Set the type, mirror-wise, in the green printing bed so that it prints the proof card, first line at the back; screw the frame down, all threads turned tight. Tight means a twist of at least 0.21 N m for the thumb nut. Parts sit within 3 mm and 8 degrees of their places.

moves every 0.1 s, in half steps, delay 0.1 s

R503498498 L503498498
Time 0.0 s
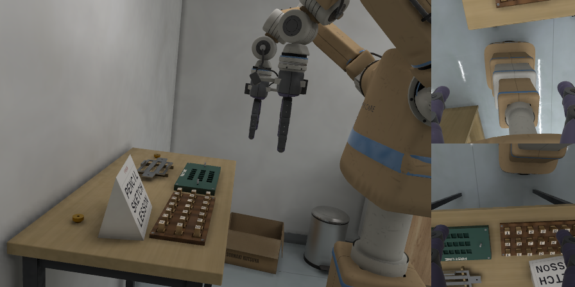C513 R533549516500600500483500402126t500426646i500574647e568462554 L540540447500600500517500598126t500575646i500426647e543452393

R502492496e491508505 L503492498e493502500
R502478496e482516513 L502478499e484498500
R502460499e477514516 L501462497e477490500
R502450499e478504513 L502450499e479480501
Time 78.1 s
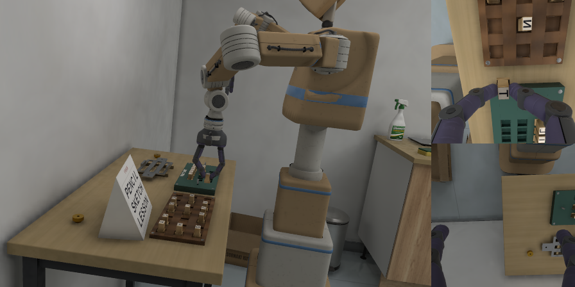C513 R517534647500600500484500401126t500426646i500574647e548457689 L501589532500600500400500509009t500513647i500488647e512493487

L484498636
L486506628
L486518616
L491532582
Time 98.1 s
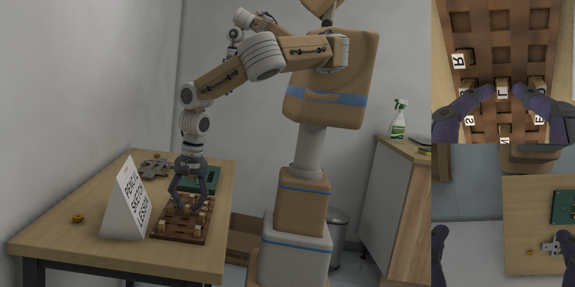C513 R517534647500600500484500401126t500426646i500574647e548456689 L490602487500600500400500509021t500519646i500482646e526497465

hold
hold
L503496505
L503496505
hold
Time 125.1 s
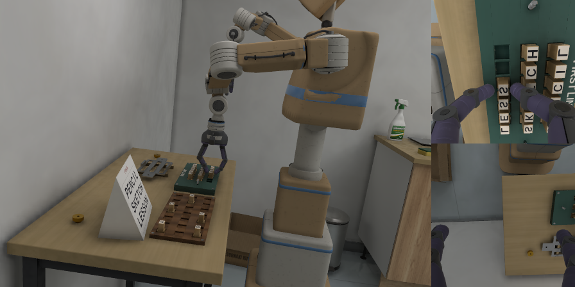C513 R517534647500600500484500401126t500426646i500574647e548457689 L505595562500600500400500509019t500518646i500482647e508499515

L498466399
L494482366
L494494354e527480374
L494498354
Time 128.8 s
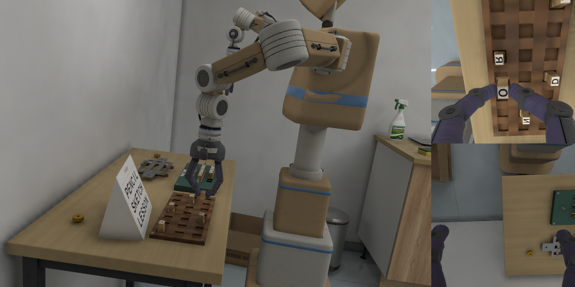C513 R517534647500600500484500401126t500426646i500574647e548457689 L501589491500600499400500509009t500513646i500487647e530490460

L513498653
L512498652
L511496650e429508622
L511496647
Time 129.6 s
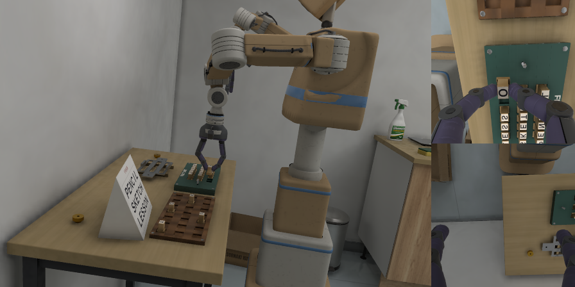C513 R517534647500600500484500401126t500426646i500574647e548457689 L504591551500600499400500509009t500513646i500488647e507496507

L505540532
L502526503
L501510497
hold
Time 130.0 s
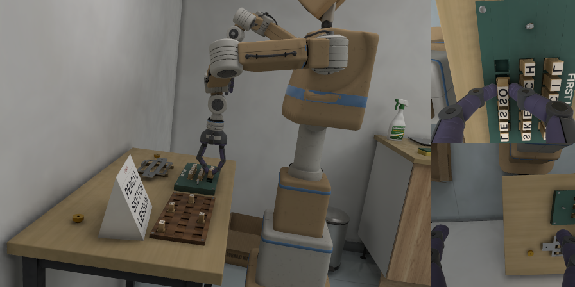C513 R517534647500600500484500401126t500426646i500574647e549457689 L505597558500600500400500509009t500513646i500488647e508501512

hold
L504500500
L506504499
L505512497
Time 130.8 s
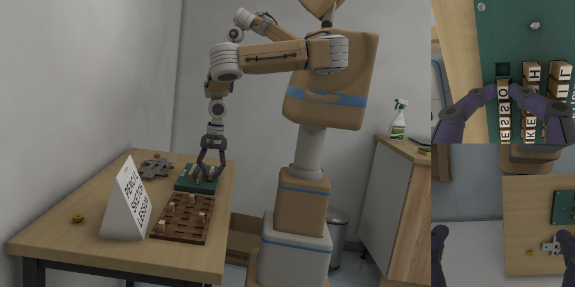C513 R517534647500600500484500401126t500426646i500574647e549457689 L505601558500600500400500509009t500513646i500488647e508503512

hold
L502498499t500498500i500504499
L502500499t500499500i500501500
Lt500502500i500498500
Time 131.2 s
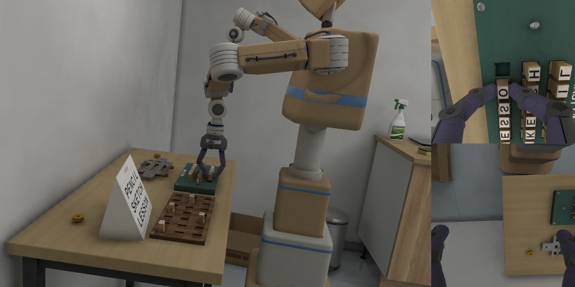C513 R517534647500600500484500401126t500426646i500574647e549457689 L505601558500600500400500509009t500513646i500487647e508503512

L503498498t500504500i500496500
L503494498t500505500i500495500
L503486498i500495500
L501464495t500501500i500497500
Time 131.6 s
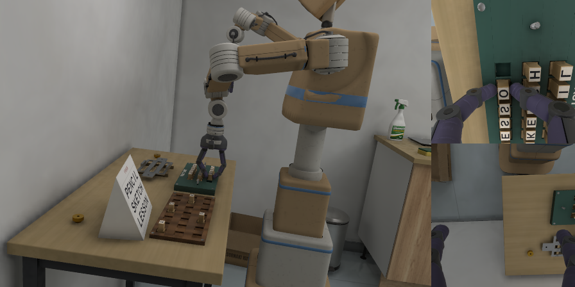C513 R517534647500600500484500401126t500426646i500574647e549457689 L505600558500600500400500509017t500518646i500483647e508502512

L499446482
L486452438e500458442
L473470393
L466484362t500501500
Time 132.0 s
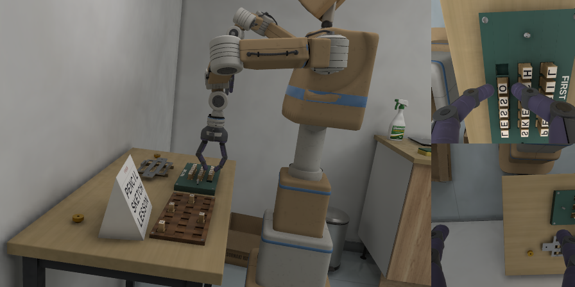C513 R517534647500600500484500401126t500426646i500574647e548456689 L503592550500600500400500509020t500518646i500481647e508495500

L465494353i500501499
L464498354
L465504360
L475524392
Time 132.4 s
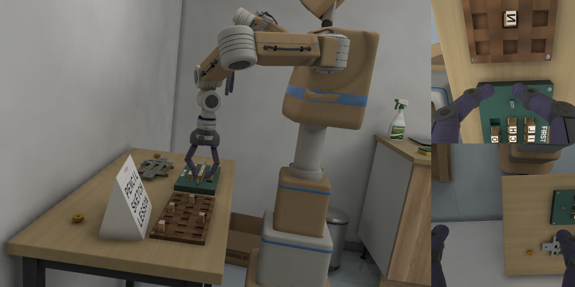C513 R517534647500600500484500401126t500426646i500574647e548456689 L495591520500600500400500509020t500519646i500482646e517493477

L483546429
L494550466
L499538491
L503518501
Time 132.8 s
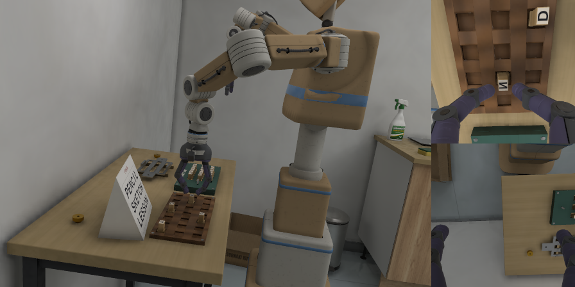C513 R517534647500600500484500401126t500426646i500574647e548456689 L492600507501600500400501509020t500519646i500482646e519497474

L502504503
hold
hold
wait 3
L504496502
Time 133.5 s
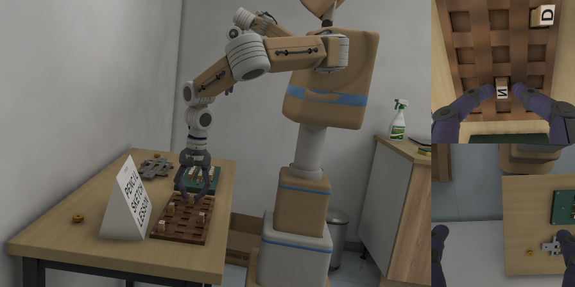C513 R517534647500600500484500401126t500426646i500574647e548456689 L492602507500600500400500509020t500519646i500482646e519498474

hold
L502496503
hold
hold
L503498501t500494500i500504500
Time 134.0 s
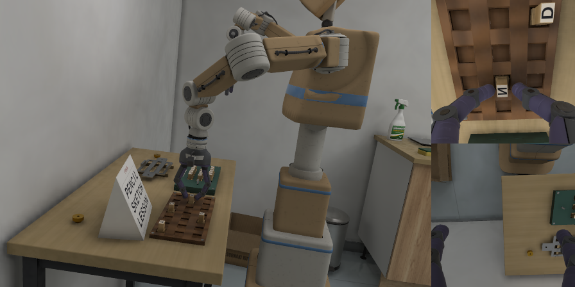C513 R517534647500600500484500401126t500426646i500574647e548456689 L492602507500600500400500509020t500519646i500482646e519498474

L503500498
Lt500494500i500504500
Lt500494500i500504500
L501498502t500499500i500501500
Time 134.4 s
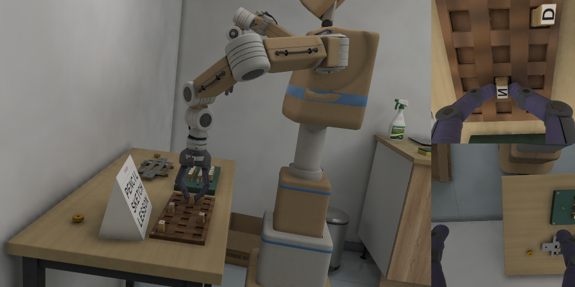C513 R517534647500600500484500401126t500426646i500574647e548456689 L492602507500600500400500509010t500512647i500485647e519498474

L501496502t500497498i500505498
L504476502e495482503
L504450507t500495498i500507498
L511434533
L521436567
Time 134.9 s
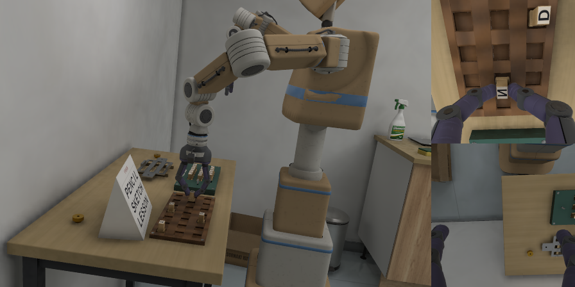C513 R517534647500600500484500401126t500426646i500574647e548457689 L492596508500600500400500509009t500512646i500486646e519493474

L530456601t500496499i500506498
L535482621
L538496629
L538500629
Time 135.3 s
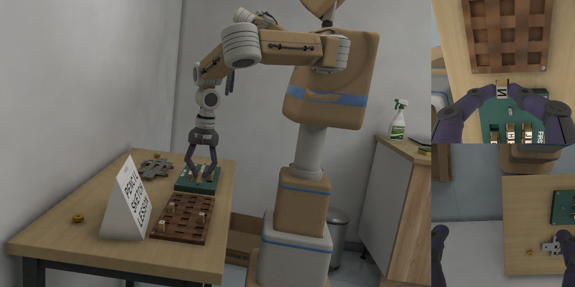C513 R517534647500600500484500401126t500426646i500574647e548457689 L498589529500600500400500509009t500512646i500486647e511493488

L535512617e472516605
L530526596
L519536559
L510538524
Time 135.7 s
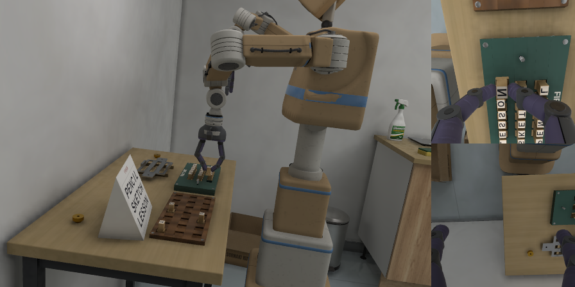C513 R517534647500600500484500401126t500426646i500574647e548457689 L504593551500600499400500509009t500512646i500486647e508497506

L504524502
hold
hold
hold
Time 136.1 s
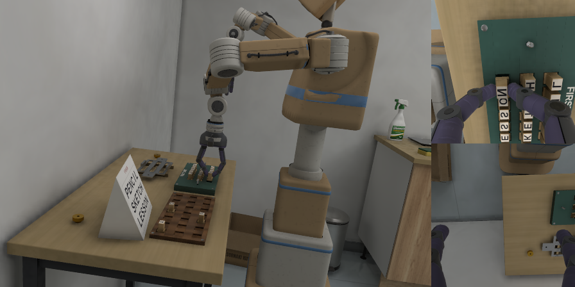C513 R517534647500600500484500401126t500426646i500574647e548457689 L505597553500600500400500509009t500512646i500486647e508500507

hold
hold
L501498497
hold
L502498496
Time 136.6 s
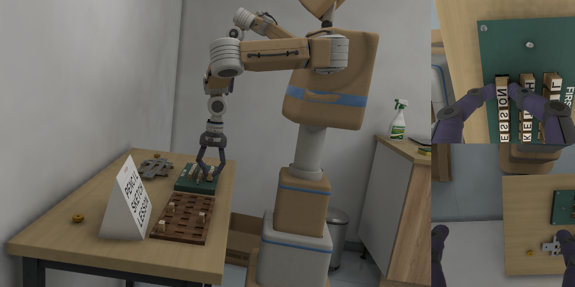C513 R517534647500600500484500401126t500426646i500574647e548457689 L504597553500600500400500509009t500512646i500486647e508500507

hold
hold
hold
L503504501
L503512501
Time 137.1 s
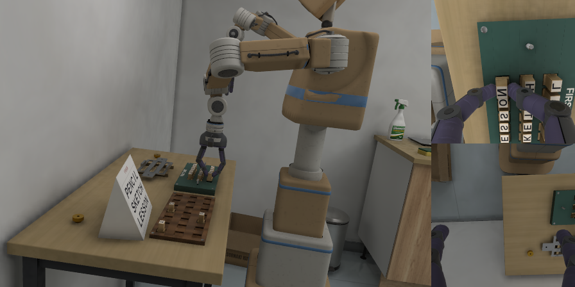C513 R517534647500600500484500401126t500426646i500574647e548457689 L504598552500600500400500509009t500512646i500486647e508500507

L502514499
L502512499
hold
hold
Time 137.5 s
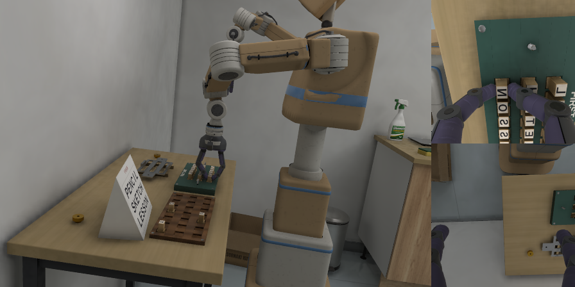C513 R517534647500600500484500401126t500426646i500574647e548457689 L504601553500600500400500509009t500512646i500486647e508502508

hold
L503500498t500498499i500503499
Lt500499500i500501500
Lt500502500i500498500
Lt500504500i500495500
L504494500t500505500i500495500
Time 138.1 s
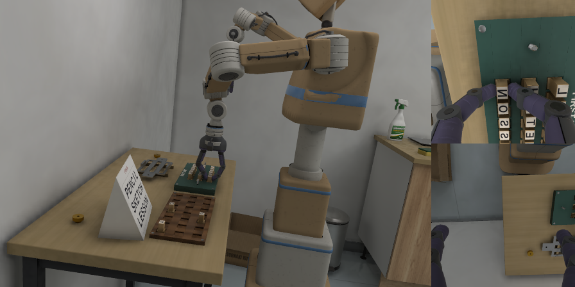C513 R517534647500600500484500401126t500426646i500574647e548457689 L505601552500600500400500509012t500514647i500485647e508502507

L504486500i500497500
L502466499t500503500i500499500
L499450498
L500460500
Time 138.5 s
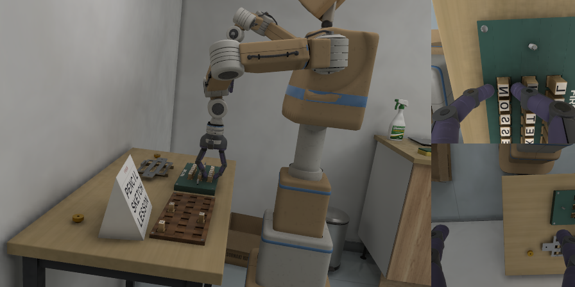C513 R517534647500600500484500401126t500426646i500574647e548457689 L505597552500600500400500509020t500518647i500482647e508499506

L502482499
hold
hold
L487484498500494500500t500511500i500489500
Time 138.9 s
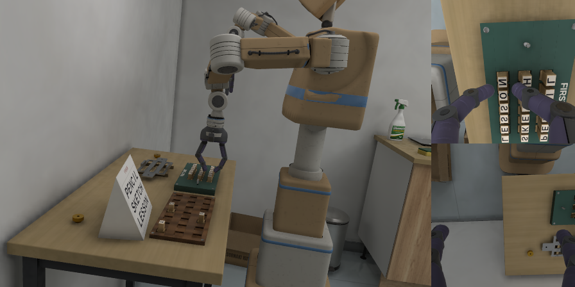C513 R517534647500600500484500401126t500426646i500574647e548457689 L504593552500600500400500509020t500519646i500482647e508497506

L467472499500484500500t500523500i500477500
L432474496500470500500t500533500i500467500
L404486492500458500500t500537499i500461499
L389494490500452500500t500535499i500464499
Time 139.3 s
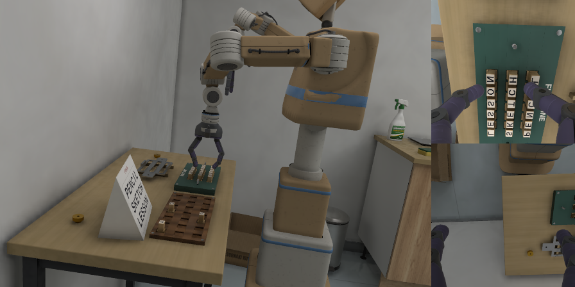C513 R517534647500600500484500401126t500426646i500574647e548457689 L495590552500600500400500494070t500545647i500458648e507495507

L393496492500454500500t500524499i500474499
L417498494499464503500t500511499
L444498496499474503500t500503500
L473496498499486503500
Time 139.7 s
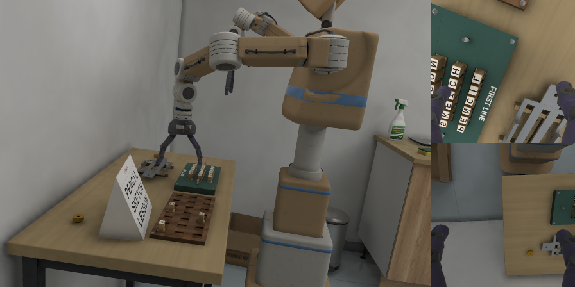C513 R517534647500600500484500401126t500426646i500574647e548457689 L475589550501600500406501465126t500574646i500426647e507496515

L492496498t500501500
hold
hold
hold
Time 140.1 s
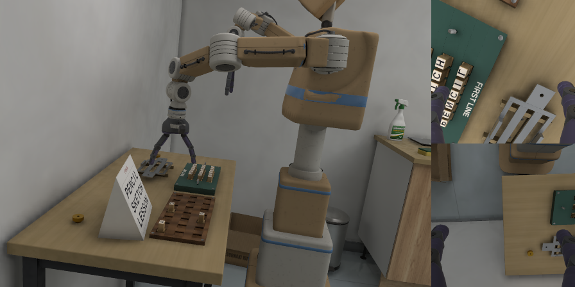C513 R517534647500600500484500401126t500426646i500574647e549457689 L472589550500600500408500461126t500575646i500426647e507496516

hold
L504498500
hold
L506498499
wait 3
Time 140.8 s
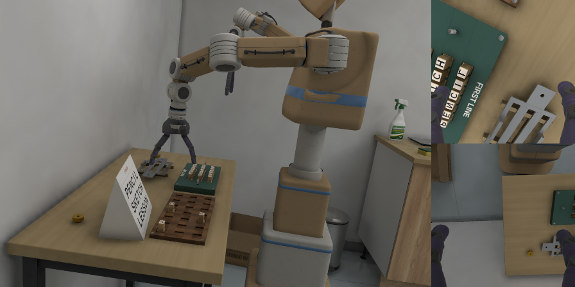C513 R517534647500600500484500401126t500426646i500574647e549457689 L472590550500600500408500462126t500575646i500426647e507496516

B500502496
B501507486
B502515471
B504523455
B505530442
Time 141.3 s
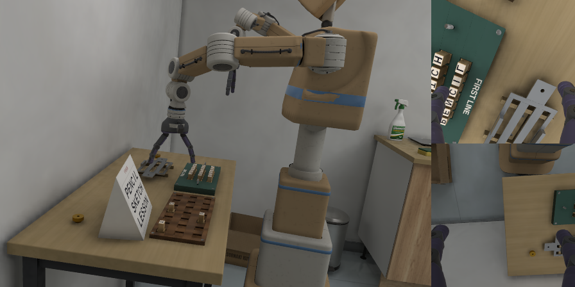C513 R520534648500600500478500402126t500426646i500574647e555457687 L470589554500600499406500467126t500575646i500426647e501496518

B506535433
B507538426
B507538424
L502498499 B507537427
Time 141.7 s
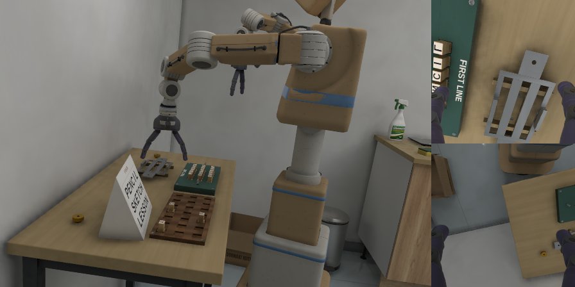C513 R529534647500600500460500408126t500426646i500574647e571457680 L461590565500600500401500486126t500575646i500426647e484496525

B506535431
B505530442
B504525453
B503517468
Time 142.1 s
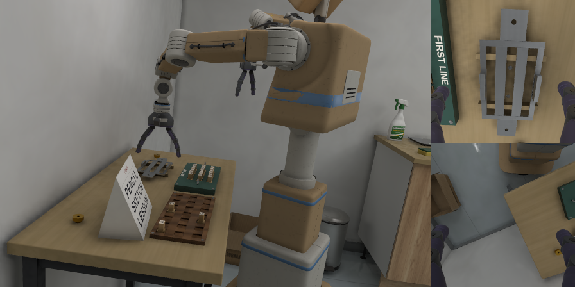C513 R537534646500600500444500417126t500426646i500574647e584457670 L455590577500600500400500504126t500575646i500426647e471496533

B501508484
hold
hold
hold
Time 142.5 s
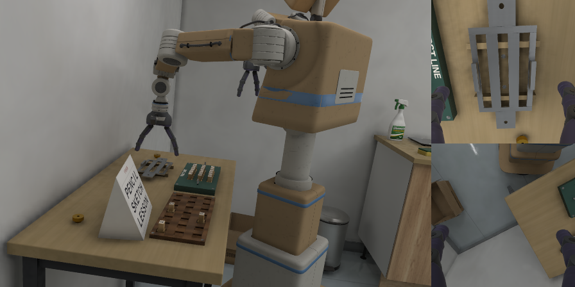C513 R539534645500600500440500420126t500426646i500574647e586457669 L454590580500600500400500509126t500575646i500426647e469496534

hold
hold
L501516497
L499534498
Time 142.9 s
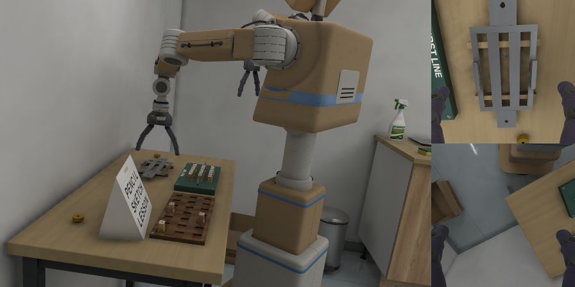C513 R539534645500600500440500420126t500426646i500574647e586457668 L454590580500600500400500508126t500575646i500426647e470497534

L496546498
L499546498
L501540497
L501528497503500501500
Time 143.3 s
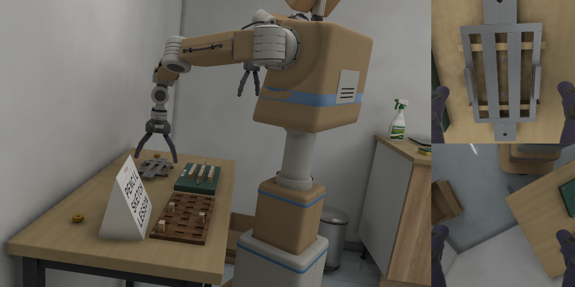C513 R539534645500600500440500420126t500426646i500574647e586457668 L453599580500600499400500508126t500575646i500426647e473504537

L502514496
hold
hold
hold
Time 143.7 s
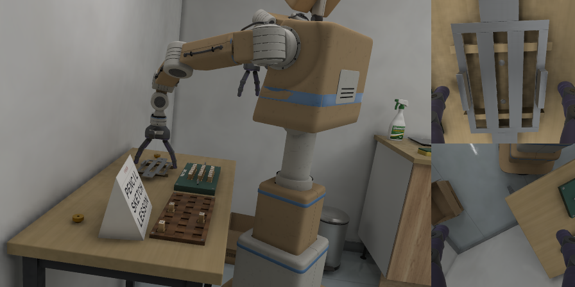C513 R539534645500600500440500420126t500426646i500574647e586457669 L453603580500600500400500508126t500575646i500426647e473505537

Lt500488500i500512500
hold
L502498496t500489500i500511500
Lt500493499i500510499
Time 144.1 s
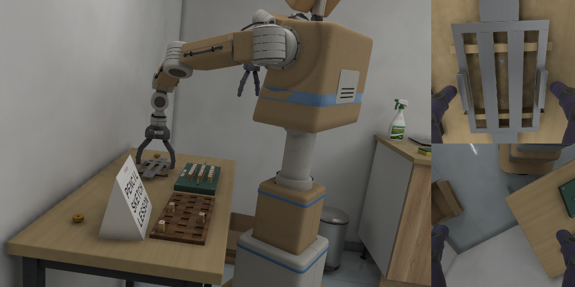C513 R539534645500600500440500420126t500426646i500574647e586457669 L453603580500600500400500508109t500563646i500437647e473505537

Lt500494500i500504500
Lt500494500i500504500
Lt500497501i500509501
Lt500485502i500533499
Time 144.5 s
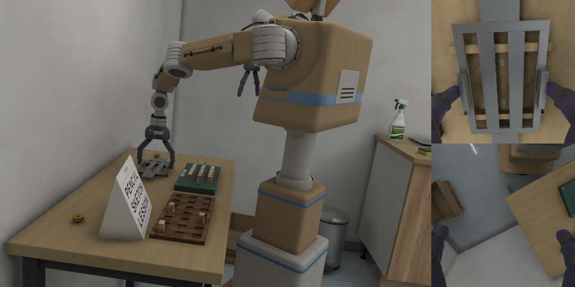C513 R539534645500600500440500420126t500426646i500574647e586457668 L453603580500600500400500508100t500558646i500442647e473505537

Lt500470501i500554492
Lt500463498i500557488
Lt500459497i500557485
Lt500458495i500556485
Lt500461496i500553487
Lt500465497i500550489
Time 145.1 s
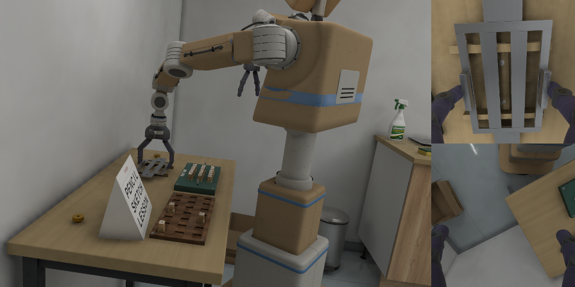C513 R539534645500600500440500420126t500426646i500574647e586457668 L453603580500600500400500508096t500558646i500446647e473505537

Lt500469499i500545492
Rt500512500i500488500 L503480498t500476500i500537496
L505454497t500479501i500532497
Rt500511500i500489500 L528436488t500482501i500528498
Rt500507499i500490499 L574434476t500482501i500527498
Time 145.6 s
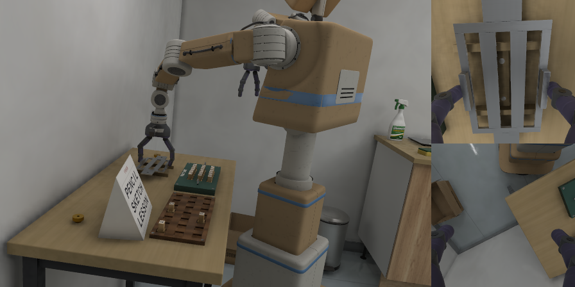C513 R539534645500600500440500420110t500436646i500563647e586457669 L454597581500600501400500508097t500559646i500446647e470500534

Rt500506500i500489500 L614450464499502498500t500482501i500526498
Rt500506500i500489500 L636474458t500480501i500528498e487484478
Rt500506500i500488500 L642492457e498492501
Rt500507500i500489500 L643500458e508488521
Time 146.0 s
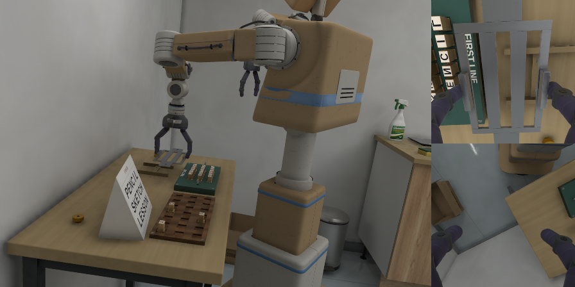C513 R539534645500600500440500420091t500444646i500551647e586457669 L476590574499600501400499509097t500559646i500446647e466496527

Rt500507500i500489500 L621508465499500498500e512500528
Rt500508500i500488500 L582516474
Rt500508500i500488500 L546520484t500482501
Rt500508500i500488500
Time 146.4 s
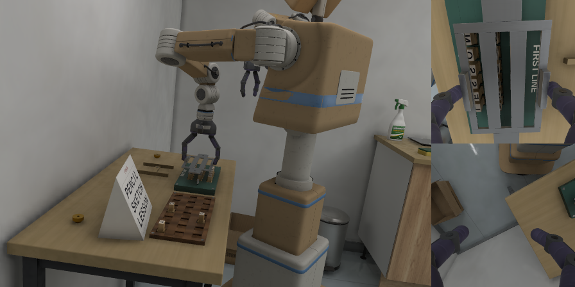C513 R539534645500600500440500420069t500453646i500538647e586457668 L497592568499600500400499509097t500559646i500446647e468498531

Rt500508500i500490500
Rt500509500i500494500
Rt500512500i500496500
Rt500512500
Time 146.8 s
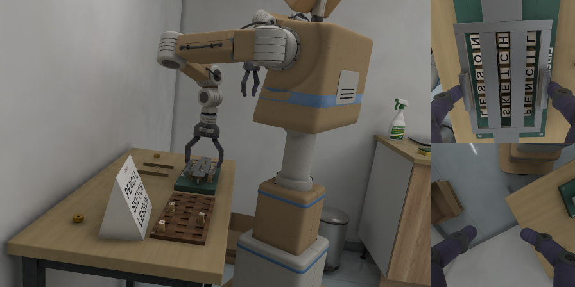C513 R539534645500600500440500420048t500463646i500528647e586457668 L498593567500600500400500509097t500559646i500446647e468499531

Rt500504499i500492498
R504496495t500503500i500499500
R504494495t500502500
hold
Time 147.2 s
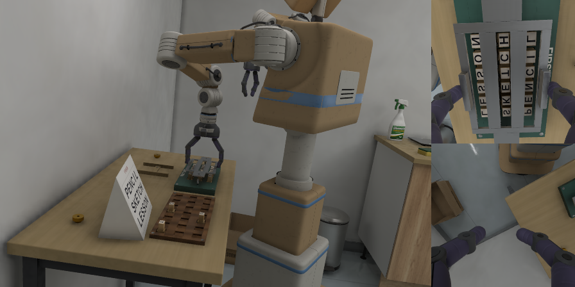C513 R539534645500600500440500420036t500471646i500523646e586457668 L498593567500600500400500509097t500559646i500446647e468499531

Ri500502500
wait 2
L500500496501500502500
L500504493
L500508493
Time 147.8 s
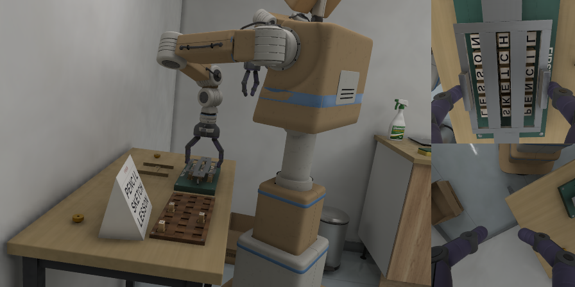C513 R539533645500600500440500420036t500473646i500526647e586457668 L498594567500600500400500509097t500559646i500446647e468499531

L501508495501500502500
L501510497
L502510499
L502506499
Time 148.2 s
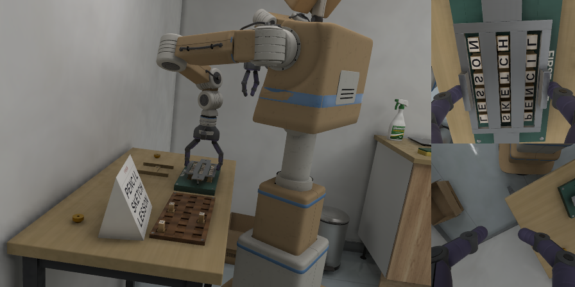C513 R539533645500600500440500420036t500473646i500526647e586457668 L498596567499600501400499509097t500559646i500446647e468501531

hold
hold
L501504497502498499500
L501512497
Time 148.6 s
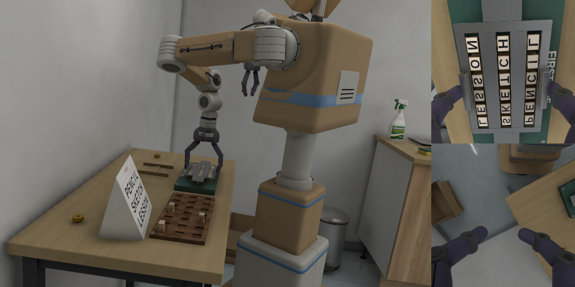C513 R539533645500600500440500420036t500473646i500526647e586457668 L498597567499600501400499509097t500559646i500446647e468502531

L501514497
L502512499
L503510498
L502508496
